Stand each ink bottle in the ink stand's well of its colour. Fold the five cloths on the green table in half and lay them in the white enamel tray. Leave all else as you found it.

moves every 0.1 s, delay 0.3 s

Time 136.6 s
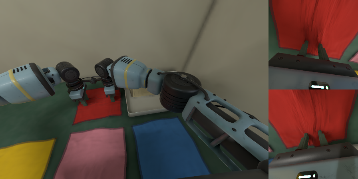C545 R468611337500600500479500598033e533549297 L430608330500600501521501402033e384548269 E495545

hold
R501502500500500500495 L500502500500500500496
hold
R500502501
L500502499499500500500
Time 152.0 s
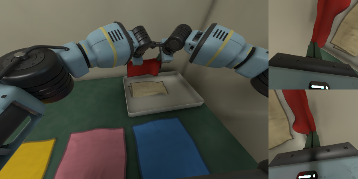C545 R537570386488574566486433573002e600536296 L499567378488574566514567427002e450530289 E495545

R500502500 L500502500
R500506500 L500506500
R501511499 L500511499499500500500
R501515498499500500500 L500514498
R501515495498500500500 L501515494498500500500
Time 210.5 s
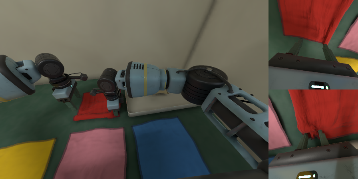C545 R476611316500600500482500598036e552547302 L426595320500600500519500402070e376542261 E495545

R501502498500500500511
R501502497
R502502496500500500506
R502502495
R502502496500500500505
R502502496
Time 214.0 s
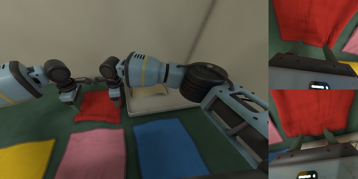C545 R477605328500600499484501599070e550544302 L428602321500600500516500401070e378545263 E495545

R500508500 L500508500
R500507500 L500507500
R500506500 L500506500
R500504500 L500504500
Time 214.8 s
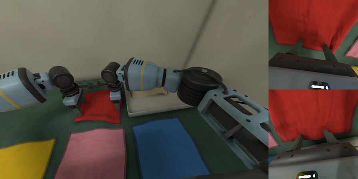C545 R477611328500600500484500599070e549548302 L428609321500600500516500401070e378548263 E495545

R500503500500500500496 L500502500500500500495
hold
hold
L500502500499500500500
R500503501500500500495 L500502500499500500495
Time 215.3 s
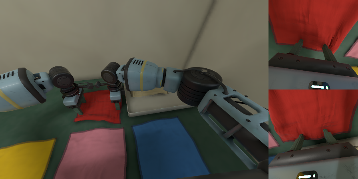C545 R477611328500600500484500599067e549548302 L428609321500600501516501401066e378548263 E495545

hold
hold
hold
R500503500500500500495 L500502500500500500496
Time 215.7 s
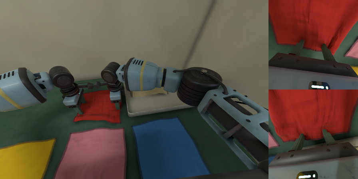C545 R477611329500600500484500599062e549548302 L428609321500600500516500401061e378548263 E495545

hold
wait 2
R500503500500501500495 L500502499499500500495
hold
hold
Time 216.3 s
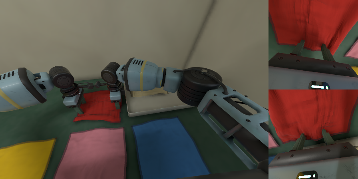C545 R477611328500600500484500599058e549548302 L428609321500600501516501401057e378548263 E495545

hold
R500503501500500500495 L500503500500500500495
hold
hold
hold
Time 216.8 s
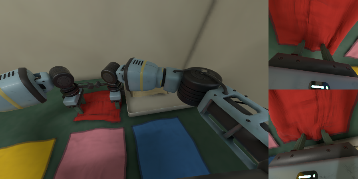C545 R477611328500600500484500599053e549548302 L428609321500600500516500401053e378548263 E495545

R500503500500500500495 L500503500499500500495
hold
hold
hold
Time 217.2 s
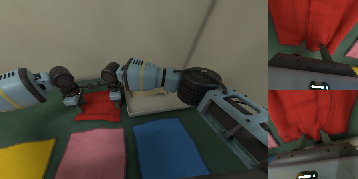C545 R477611329500600500484500599049e549548302 L428609321500600500516501401048e378548263 E495545

R501503501500500500495 L500503499500500499496
hold
hold
L499503500
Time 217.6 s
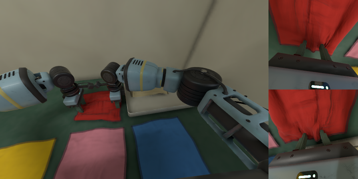C545 R477611328501600500484500599040e549548302 L428609321500600500516500401040e378548263 E495545

R500503501500500500495 L499503500499500500495
hold
hold
hold
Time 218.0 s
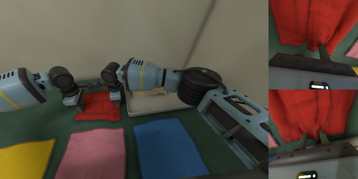C545 R477611328500600500484500599035e549548302 L428609321500600500516500401035e378548263 E495545

R500503501500500500495 L500503499500500500495
hold
hold
hold
R501503500500500500495 L500503500499500500496
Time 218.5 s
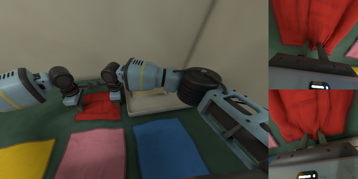C545 R477611329501600500484500599031e549548302 L428609321500600501516501401030e378548263 E495545

hold
R500503501
hold
R500503501500500500496 L499503500500501500495
hold
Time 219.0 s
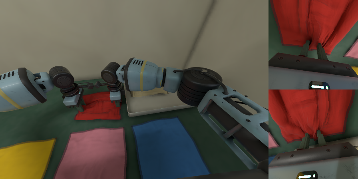C545 R477611328500600500484500599026e549548302 L428609321500600500516500401027e378548263 E495545

L500503499499500500500
hold
R501503501500501500495 L500503500499500500495
hold
R500503501500500500500
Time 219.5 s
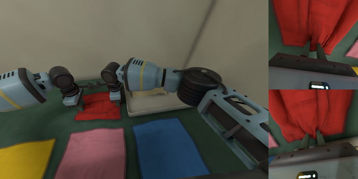C545 R477611328500600500484500599023e549548302 L428609321500600500516500401022e378548263 E495545

L499503499500500500500
R501503501500500500495 L499503499500500500495
hold
R500503501500500500496 L500503500499500500496
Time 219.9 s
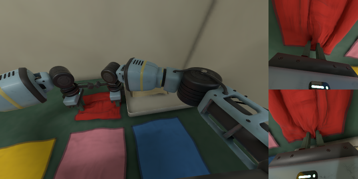C545 R477611328500600500484500599019e549548302 L428609321500600500516500401018e378548263 E495545

hold
R500503501500500500497 L499504501500500500497
hold
R500503501500501500503
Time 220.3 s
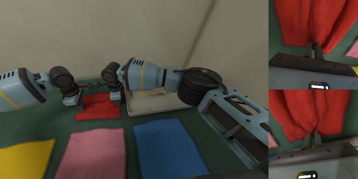C545 R477611328500600500484500599011e549548302 L428609321500600500516500401011e378548263 E495545

hold
hold
R500501501 L500501501
L500501501500500500505
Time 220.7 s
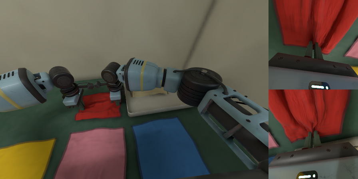C545 R477611329500600500484500599008e549549302 L428609321500600500516500401007e378549263 E495545

R500501501500500500497
hold
R500501500500500500505 L500501500500500500497
hold
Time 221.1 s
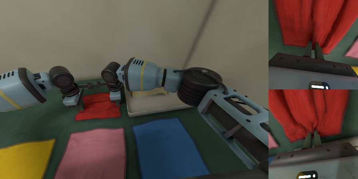C545 R477611328500600500484500599008e549548302 L428609321500600500516500401012e378548263 E495545

hold
R500501500500500500497
L499501500500500500497
hold
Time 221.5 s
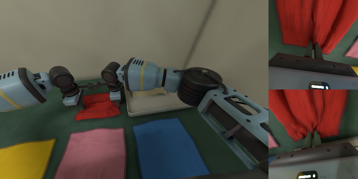C545 R477611328500600500484500599008e549548302 L428609321500600500516500401008e378548263 E495545

R500502500 L500502501500500500497
R500502500500500500497
hold
L499502500500500500505
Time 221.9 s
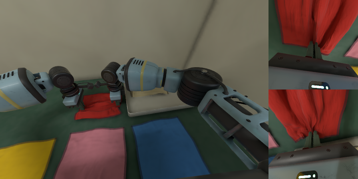C545 R477611328500600500484500599004e549548302 L428609321500600500516500401002e378548263 E495545

R500502500500500500505
hold
hold
hold
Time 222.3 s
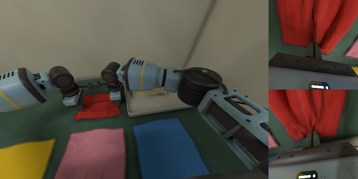C545 R477611328500600500484500599003e549548302 L428609321500600500516500401003e378548263 E495545

hold
R500500501499500500492 L500500501500500500492
R500498500 L500498501
R500494500500500500500 L499494500
R500490500 L500489500
R500486500 L500486500
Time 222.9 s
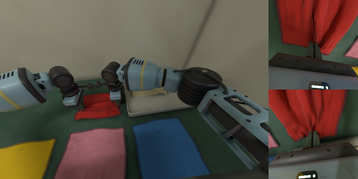C545 R477611329500600500484500599003e549548302 L428608321500600500516500401002e378548263 E495545

R500485500 L500485500
R500485500 L500485500
R500485500 L500485500
R501484500 L500484500
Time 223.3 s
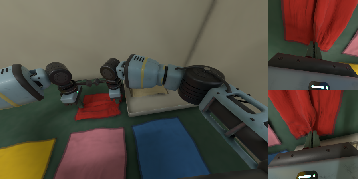C545 R477606329500600500484500599003e550546302 L428604321500600500516500401002e378547263 E495545

R501484500 L500484500
R501484500 L500483500
R501482500500499500500 L501482501
R501481500e500487500 L501481501e502489502
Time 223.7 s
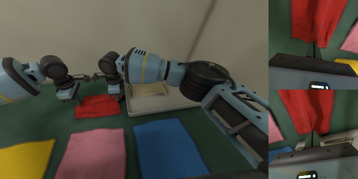C545 R477599329500600500484500599003e550543302 L428597321500600500516500401002e378544263 E495545

R501481501 L501481500
R502480501 L502481500
R502481501 L503481501
R504481502501499500500 L504480502500499501500
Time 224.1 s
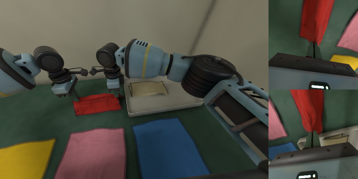C545 R477591329500600500484500599003e550539302 L429588321500600500516500401002e378541263 E495545

R506481503 L506481502501499501500
R508481504502499500500 L509481503502499500500
R510481505503500500500 L510481504502500500500
R510481505503500501500 L510481505502500500500
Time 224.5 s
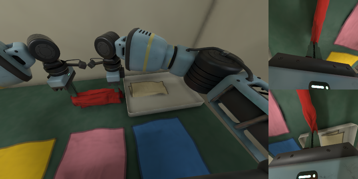C545 R478584329500600501483499599003e551534302 L430581321500600500517500401002e379537264 E495545

R510481505502499501500e510487499 L511482505503499500500e504497503
R510484505502499500500 L510484504
R508486504e504495500 L508486503502500501500e507487504
R506490503501500500500e504494500 L505490503e504488500
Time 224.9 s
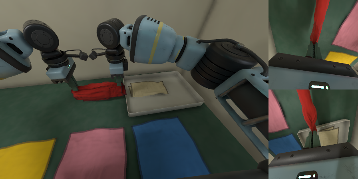C545 R482575331499600504483496598003e555530302 L434572323500600503517503402002e382534267 E495545

R504494502 L504494502e503493501
R501497501501499500500 Le501497500
L500499500
hold
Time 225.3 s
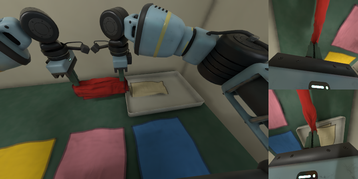C545 R486568333499600506482493598003e557526301 L437566324499600507518507402002e385530268 E495545

hold
hold
hold
hold
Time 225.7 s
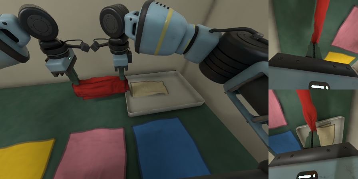C545 R486567333499600507481493598003e558525301 L438565324499600507518507402002e385528268 E495545

hold
hold
R504500499 L504500500
R508500499 L508500499
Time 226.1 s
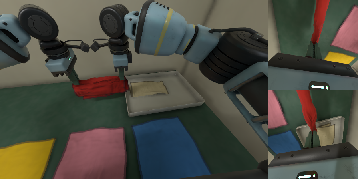C545 R486567333499600507481493598003e558525301 L438565324499600506518507402002e385528268 E495545

R516500498499500500500 L516500498499500500500
R522500497497500500500 L522500497498500500500
R528500497497500500500 L528500497497500499500
R531500497497500500500 L531500496497500499500
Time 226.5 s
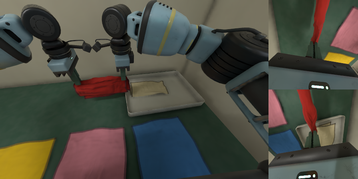C545 R489567333499600507481493598003e560525301 L440565324499600506518506402002e386528269 E495545

R532500496497500499500e528499498 L533500496497500499500
R533500495497500499500 L533499496497500499500
R533500496497500499500 L532500496497500499500
R532501496497500499500 L532501495497500500500
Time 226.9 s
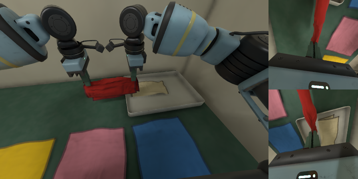C545 R501568332499600502481498598003e571527302 L453565322500600502518502402002e393528274 E495545

R532500496497500499500 L532500496497500500500
R532500496497500500500 L533500496497500499500
R532500496497500500500e526501492 L532500496497500499500
R532500496497500499500e525500491 L532500495497500499500
